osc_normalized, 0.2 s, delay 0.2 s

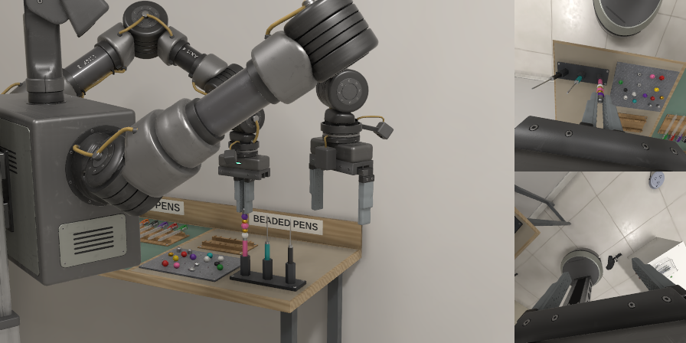R 427 -347 278, 0 0 -100, 0 -100 0, 110. L 542 102 169, 0 0 -100, -36 93 0, 11. Camera -478 -1349 640, 58 79 -21, 81 -59 -1

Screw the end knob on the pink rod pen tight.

[0.000, 0.000, 0.000, 0.000, 0.000, 0.000, -1.00, 0.000, 0.000, 0.000, -0.001, 0.000, -0.006, 0.53]
